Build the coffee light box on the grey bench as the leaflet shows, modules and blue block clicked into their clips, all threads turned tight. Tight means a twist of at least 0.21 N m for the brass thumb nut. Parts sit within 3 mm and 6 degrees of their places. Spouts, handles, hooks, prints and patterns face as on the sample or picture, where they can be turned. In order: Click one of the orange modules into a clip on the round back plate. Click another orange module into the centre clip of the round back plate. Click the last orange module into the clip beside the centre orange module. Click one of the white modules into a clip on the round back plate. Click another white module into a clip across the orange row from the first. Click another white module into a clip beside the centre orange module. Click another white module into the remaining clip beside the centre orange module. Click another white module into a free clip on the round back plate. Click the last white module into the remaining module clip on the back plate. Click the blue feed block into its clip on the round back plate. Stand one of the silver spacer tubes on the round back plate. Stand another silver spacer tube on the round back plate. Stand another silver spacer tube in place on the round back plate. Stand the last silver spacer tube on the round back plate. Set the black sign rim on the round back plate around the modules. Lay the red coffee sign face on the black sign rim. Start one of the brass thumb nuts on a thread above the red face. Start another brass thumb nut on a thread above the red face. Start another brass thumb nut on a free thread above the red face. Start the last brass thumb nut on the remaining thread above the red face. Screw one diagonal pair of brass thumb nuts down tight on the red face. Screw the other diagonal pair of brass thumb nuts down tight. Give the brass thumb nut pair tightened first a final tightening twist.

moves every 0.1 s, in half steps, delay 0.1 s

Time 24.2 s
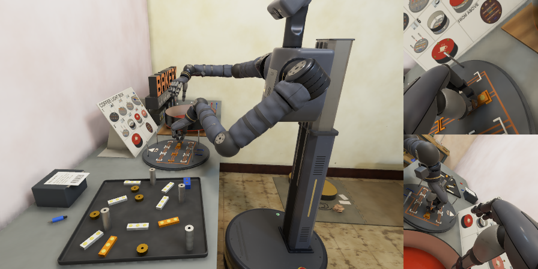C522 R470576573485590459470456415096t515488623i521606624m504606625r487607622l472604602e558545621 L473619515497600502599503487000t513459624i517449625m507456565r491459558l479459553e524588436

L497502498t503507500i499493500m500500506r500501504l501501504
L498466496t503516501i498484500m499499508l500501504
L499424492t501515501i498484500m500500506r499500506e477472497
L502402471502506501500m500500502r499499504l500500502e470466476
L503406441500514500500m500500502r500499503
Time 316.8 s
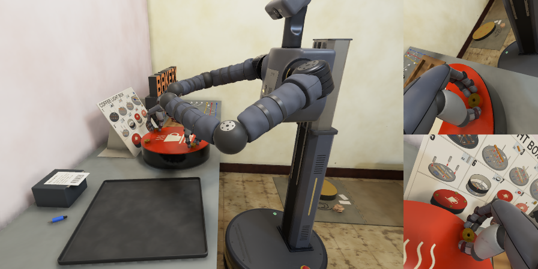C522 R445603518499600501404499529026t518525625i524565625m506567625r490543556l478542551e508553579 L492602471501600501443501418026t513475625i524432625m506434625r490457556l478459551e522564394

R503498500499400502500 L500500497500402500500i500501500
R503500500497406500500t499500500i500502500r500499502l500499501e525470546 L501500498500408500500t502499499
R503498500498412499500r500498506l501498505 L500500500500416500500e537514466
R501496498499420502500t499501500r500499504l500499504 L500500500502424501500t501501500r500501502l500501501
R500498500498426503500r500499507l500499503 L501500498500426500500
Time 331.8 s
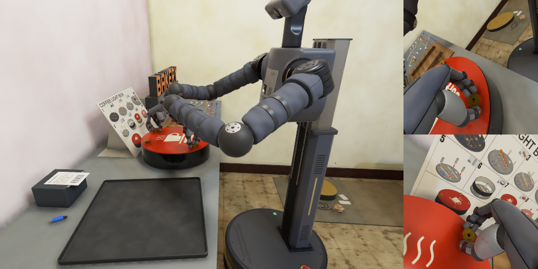C522 R445603517499600501402498520024t517526625i524563625m506565625r490541556l478542551e514570576 L492603471501600501459501409024t514474624i523434625m506436625r490458557l478458551e525563389

R503500502498394499500m500503500 L500500500500400500500i499500500m500498500
R501498498499400502500e513458548 L502498501502406501500i500501500e545524466
R501498498499408502500 L501500498502414501500m500498500r500501502l500501501e545556492
R501496498497412500500i500502500r500499502l500499501 L500500497502418501500
R501496498497414500500r500499505l501497503 L498500499500420500500l500500501e520540513
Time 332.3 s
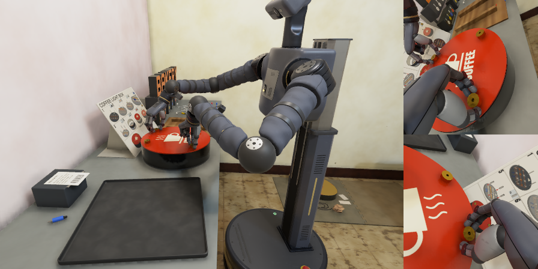C522 R445604518499600501425500434029t516525624i524567625m506569625r490541556l478542551e519562590 L492603471500600501544501410027t514475624i523433625m506433625r490459558l478459552e537569378

R500498500497416500500l501498505 L498498499500420500500i500499500r500500502l501501503
R500500500497412500500t499500501r500500503 L501500498500414500500t500501500r500500504l501501504
R500500500499404502500r500500502 L501500498499408502500i500498500l500501503e485540557
R500498500500396500500t500504500i499496500m500495500r500500505l500500504 L500500500497402500500t500496501i500503501m500504501r500500506l500501505e473536573
R500498500500392500500t500505500 L500502500498398499500i500503501
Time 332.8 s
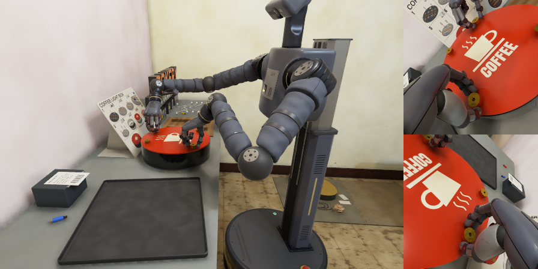C522 R446603518500600499502499400029t515524625i524568625m506569625r490540562l479539556e512560582 L492603470498600501596502472028t514475624i523432625m506432625r490459562l478460556e538580387

R500498500500412500500t500505500i500496500m500495500 L501500498498416499500t501495500i500504500m500504500
R500500500500456500500t499500500i500501500m500499500 L503500500497458500500t501496499i500501500m500500499
R500500500t500506498i500499499m500498498r500500499 L503500500497488500500t502490497i500503498m500502498r500500498l501500499
Rt500513496i499496498m500495497r500500497l501500497 Lt502484495i499506498m500505498r500500497l501500497
R500500500502500501500t501517495i499493498m500493497 Lt502483495i499508498m500506498
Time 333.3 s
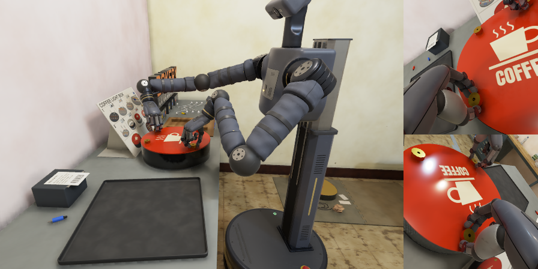C522 R446603518501600498550498413022t516527624i524564624m506564625r490540565l479539559e502554564 L493603470498600500598502520021t515471624i524435625m506436624r490459565l479461559e534586402

Rr500500497 Li499509498m499506498r500500497l501500497
Rt500512497i500497500r500500497l501500498 Lt502484495r500500497
R500500497500520500500t500513497l500500498 L499500502500520500500t502486496i499508498m500504499r500500497l501500498
R500500497502564501500t500514496i499496499m500493498r500500497l500500498 L497500500500560500500t502489497i499506498m500502499r500500497l500500498e510472436
R498500499502596501500t500516496l500500498 L499500502500590500500t502487496i499507498m500503499l500500498
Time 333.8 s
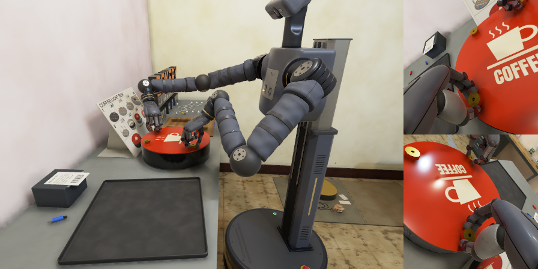C522 R445603518501600499539499408019t517528624i524562624m506563624r491540561l479539555e503555566 L492603470498600499600502508019t514471624i524436625m506438624r490460561l480461555e535586401

R498500499500604500500t500517495i499495498m500492497r499500497l500501498 L499500502501598498500t502485496m500504499r500499497l500499498
R497500500497600500500r499501498l500501498e550508578 L499500502501596498500
R497500500497594500500 L500500503503590500500t502488497i499506498m500503499l500499499
R498500499497588500500e532516533 L500500503503584500500t503486496i499507498r499499498l500499499
R498500499500588500500i499494499m499491497r500501499l500501499e529546505 L500500503502584501500t503484495i499508497m500505498
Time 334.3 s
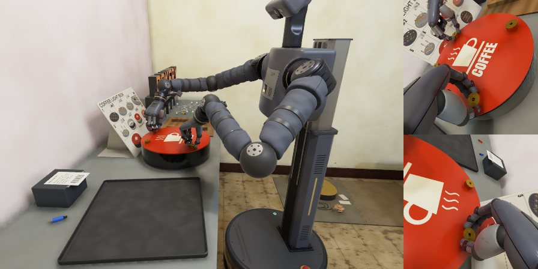C522 R445603517499600499449499414019t517529624i523562624m507564625r490541558l479540552e516560588 L492603470499600501569501428019t514471624i524436625m506438624r490459557l479460552e538574381

R497500500500592500500e520554485 L503500502500586500500t503483495l500499499
R498500503500598500500 L503500502501590498500i499508498r500499499
R498502503500604500500r500501499l500501499 L503500502501596498500
R496502505500608500500 L503500502500600500500
R498500506501610498500 L505500504500602500500
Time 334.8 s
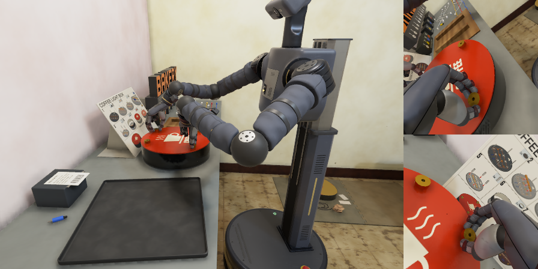C522 R445603517498600499401498488019t516529624i523562625m506564625r490542556l478542551e520571584 L492603470500600501490501400019t514470624i524435625m506438624r490457556l478459551e532566381

R499500504503586500500t500508498i500497499m500495498 L506500502501582498500t502492498i499504499m500503499
R499500504502546501500t499500500i500499500m500501500 L506498502501544498500t501500500i500499500m500500501
R502500504500492500500t499499500i500502500m500502500 L504500501500492500500t500501500i500498500m500498500
R503500502501434498500t500498500i500504500m500503500 L504500501497440500500t500502500i500497500m500497500
R502500501501402498500t499498499i500504500m500504500e527472578 L503500500497408500500t500502500i500497500m500496500
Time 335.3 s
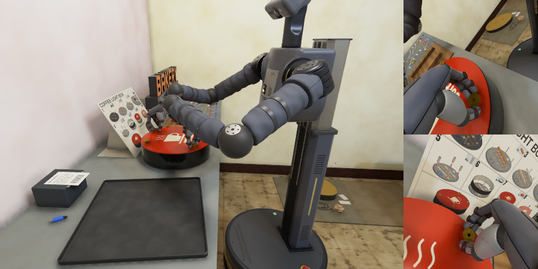C522 R445603517499600500403499526023t517527625i524563625m506565625r490542556l478542551e516575573 L492603471501600502456502410023t513473624i524434625m506437624r490457556l478459551e525564390

R502500501500394500500 L501500498500400500500
R503498500499396502500 L501500498502402501500
R501498498497402500500e506462541 L500498500502410501500t501500500m500499500r500501501l500501501e541536481
R501496498497408500500 L500498500502416501500m500499500r500501502l501502503
R500496500496410502500 L498500499500418500500t501500500m500498500r500502506l500502505
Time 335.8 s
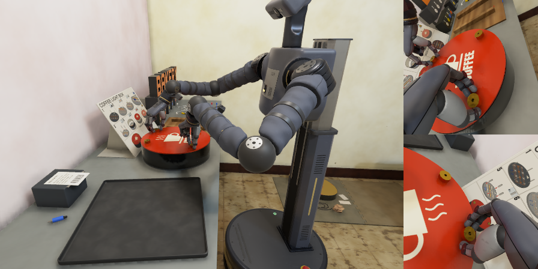C522 R445604518500600501422500437028t516525624i524567625m506568625r490542556l478542551e520567588 L492603471500600501542501409028t514475624i524432625m506433625r490458557l478459551e537569378

R500498500497412500500 L498498499499418502500
R498498499497410500500r500499501l500499501 L501500498500414500500t501500500l500501503
R500498500497402500500t499500501i500501500r500497503l500498503 L501500498500408500500m500499501r500500502l501500502
R500498500499396502500t499503501i500497500m500495500r500498510l501497509 L500500500498402499500t501494500i500504500m500504501r500500504l501500504e477540574
R500500500500392500500 L500500500498400499500r500500504
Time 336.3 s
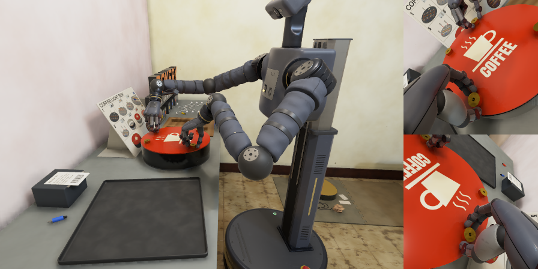C522 R446603518500600498500498400028t516525624i524567625m506568625r490540558l478540553e512562581 L492603470499600501595501470028t515475624i524432625m506431625r490460563l479461557e538579386

R500500500500408500500t500505500i500497500m500495500 L501500498497414500500t500499500i500504500m500505500
R501498498500452500500t500503499i500501500m500500499 L503500500497452500500t501496499i499500500m500501499
R500498500502486501500t499509497i499498499m500498498r500501499l500501499 Lt501489497i499503499m500503498r500500498l500499498
Rt500516496i499495499m500495498r500500497l501500497 L502502501t502484495i499506498m500505497r500500497l501500497
Rt500517495i499494498m500493497l501500497 Lt501490498i500504499m500503499r500500497l501500497
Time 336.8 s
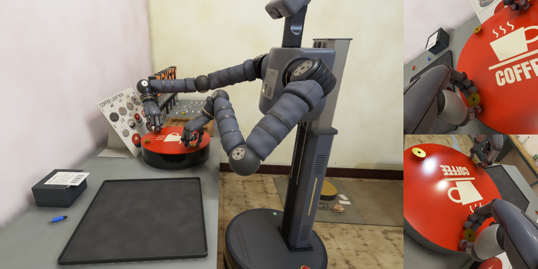C522 R446603518501600498550498414021t517528624i523563624m506564624r490540565l478539559e502556563 L492603470498600500598502520021t514471624i523435625m506437624r490460565l479461559e534586402

R500500497502518501500m500492498r500500497l501501497 L498500499500516500500t502490497i500505498m500503499r500500497l501500497
R500500497502560501500t500516495i499495498r500500497l501500497 L497500500500556500500t502488497i499506498r500500497e509476441
R498500499500594500500i500495499r500500497l500500498 L499500502500588500500t502485496m500504499r500500497l500500498
R498500499500604500500r500500497l500500498e559528593 L500500503500596500500t502483495i499506498r500500497l500500498
R497500500499602502500t499513497i500497500m499493498r500501497l500500498 L500500503501596498500i499507498m500504498l500500498
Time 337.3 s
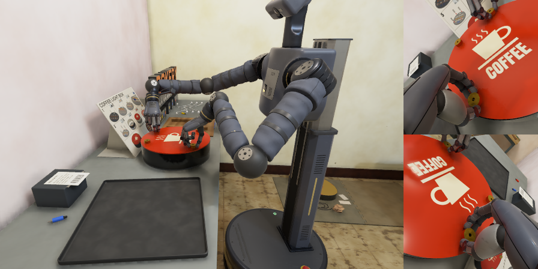C522 R446603517500600499503499400019t517529624i524562624m506564625r490540560l479539555e509561575 L492603470499600499596501474019t514471624i523435625m506438624r490460560l479461555e536581392

R497500500499598502500t499511498i499498500m499494498l500501498 L500500503503592500500t502488497i500506499m500503499r500499497l500499498
R497500500498594499500t500513496i499497499m500493497r500501498l500501498e539534528 L500500503503588500500l500499498
R497502500498594499500t500514496i499495499m500492497e534558496 L500500503501588498500t503487496i499507498m500505498
R496502502500598500500t500516495i499494498m500491496r499501498l500501499 L500500503501590498500t503485496r499499499l500499499
R498500503502602501500i499495498l500501499 L503500502502594501500i499507498
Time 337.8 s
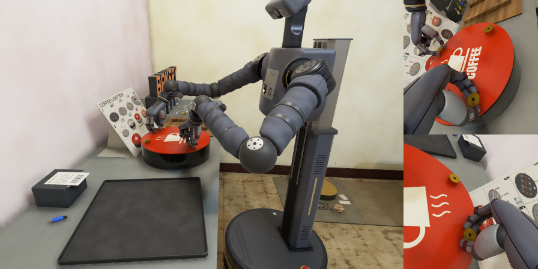C522 R445603517499600499422499437019t517529624i524562625m506564625r490541557l479541552e521569587 L492603470500600500543501410019t514471624i523435625m506437624r490459557l479460552e537569378

R498500503502606501500r500501499 L503500502502598501500r500499499l500499499
R496500505500608500500r500502499 L503500502501600498500r500498499
R498500506500608500500t500514496m500492497r500501500 L505500504501600498500t503486496r500499499
R498500506502580501500t500506499i500498500m500496499 L505500504500574500500t501494498i500503499m500502499
R499500504503536500500t499500500i500501500m500501500r500499500 L505500504500536500500t500501500i500499500m500499500r500501501l500500501
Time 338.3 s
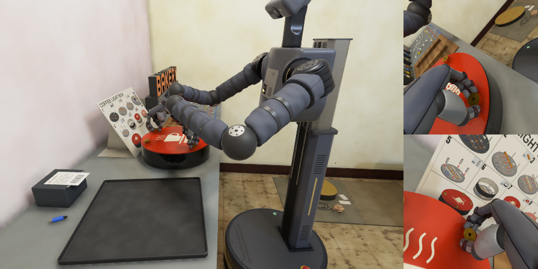C522 R445603517498600500405499530019t517529624i524562624m507564625r490543556l478542551e518578573 L492603471501600502455502411019t514471624i524435625m506438624r490457556l478458551e527564387

R502500504501478498500t500499500i500502500m500502500 L504500501500482500500t500501500i500498500m500498500
R502500504500426500500t500498500i500503500m500503500 L503500500497430500500t500502500i500496500m500496500
R502500501500398500500i500503500m500503500 L503500500497406500500i500498500
R503500500500392500500t499499499 L500498500500402500500
R501498498499396502500 L500500500502406501500i500501500e541518464
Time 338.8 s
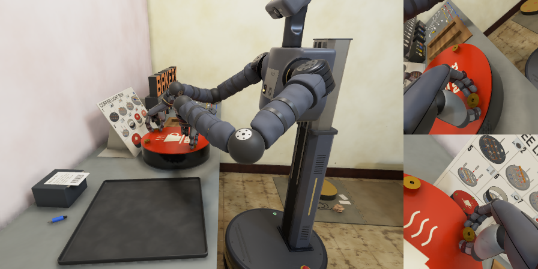C522 R445604517499600501401499483026t517526625i524566625m507567625r490542556l478541551e520576579 L492603471500600500498500400027t514475624i524432625m506434624r490458557l478458552e530565383

R500498500497402500500e499460540 L500500500502410501500e540536486
R500498500497406500500t499500500r500499502l500499501 L500498497502414501500t501500500i500500501r500501502l501501502
R499496502496408502500t499500500i500501500l500499504 L500498497500416500500
R500498500497408500500 L500500500500414500500m500499501
R500498500497404500500m500501500r500500502l501499503 L500500500500410500500i500499500r500500503l500501502
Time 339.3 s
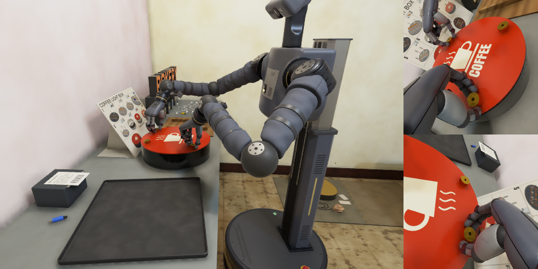C522 R445604517500600499453499412027t516525624i524567625m507568625r490541558l478540553e519568586 L492603470499600501573501431027t515475624i524432626m506433624r490459559l478459553e539573379

R500498500499400502500t499500501i500501501m500499501r500499508l501499506 L500500500500406500500t500499500i500503500r500501507l501502506
R500498500499396502500t499504501i500498501m500496501l501499505 L500500500497402500500t500495500i500505499m500504500e472538580
R502500501500394500500i500497500m500495500 L501500498497400500500
R502500501500424500500t499505500i500495500m500495500 L501500498497430500500t501501500i500503500m500504500
R500498500500468500500t500505499i500499500m500498499 L501500498498470499500t501495499i499502500m500500499l500499500
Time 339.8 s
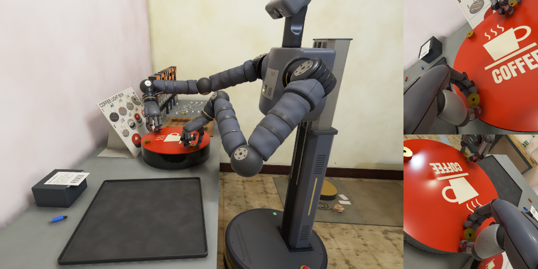C522 R446603518501600498544498410023t516527625i524565625m507565626r490540566l479539560e505559567 L492603470498600501599502513022t514473625i524436625m506435625r490460566l479462559e535584397

Rt499512497i499497499m499496498r500501498l500500498 Lt502488497i499505498m500502498r500499498l500499498
Rt500518494i499495498m499493496r500500497 Lm500502499r500500497l501500497
R500500497502502501500i499495498r500500497l501500497 Lt501493498m500501500r500500497l501500497
R500500497502532501500t500518494i499494498m500490496r500500497 L500500500500530500500t501492498i499506499m500502500r500500497
R498500499502576501500r500500497l501501497 L499500502500572500500t501490498i499507499r500500497l500500498e512468428
